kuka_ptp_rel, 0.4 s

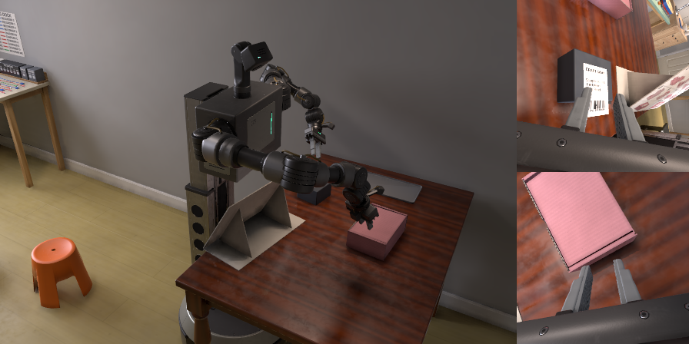R joints 95 15 -111 90 -43 5 -80, 578 -7 164, 12 43 -89, 93 -37 -5, 30. L joints 95 126 -123 131 -41 29 -99, 205 400 168, 39 -73 -56, -38 -68 63, 30. Torso joints 745. Base. Camera 921 -1431 1184, -42 76 -50, 87 49 1

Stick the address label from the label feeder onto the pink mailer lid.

R: PTP_REL {A1 0.90, A2 -2.40, A3 -2.17, A4 -5.76, A5 2.67, A6 8.57, A7 -15.63}
L: PTP_REL {A1 -2.78, A2 6.27, A3 -4.32, A4 -1.51, A5 0.83, A6 4.60, A7 -3.96}
SET_torso({t1 -5.2})
